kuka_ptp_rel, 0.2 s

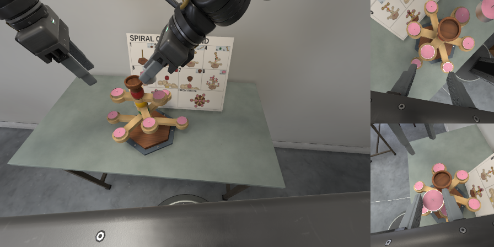R joints 125 21 -97 119 -36 11 -56, 426 68 1056, 10 70 -71, 99 -14 0, 36. L joints 144 40 -115 120 -62 38 -73, 443 215 1049, 10 -24 -97, -93 -37 0, 56. Torso joints 585. Base. Head -4 55. Camera 122 -4 1269, 57 -3 -82, -6 -100 0

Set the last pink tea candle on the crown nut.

R: PTP_REL {A1 -0.54, A2 -1.35, A3 -0.17, A4 -1.64, A5 0.03, A6 -0.06, A7 -0.53}
R: GRIP(0.2)
L: PTP_REL {A1 0.00, A2 0.07, A3 -0.03, A4 0.00, A5 -0.01, A6 0.00, A7 -0.07}
